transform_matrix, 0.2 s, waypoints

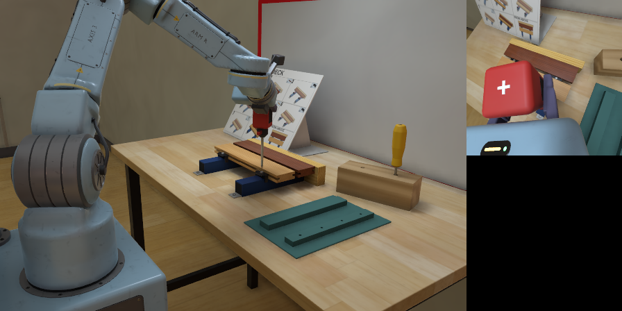R 604 155 223, 70 45 -55, 54 -84 0, 41. Base. Camera -52 -665 431, 52 80 -31, 84 -55 0
matrix: 0.467 0.541 0.700 0.604 0.299 -0.841 0.451 0.155 0.833 -0.001 -0.554 0.223; gripper: 0.041
base: 0.000 0.000 0.000

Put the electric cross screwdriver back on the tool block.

matrix: 0.467 0.540 0.700 0.647 0.296 -0.841 0.452 0.124 0.833 -0.003 -0.553 0.251; gripper: 0.032
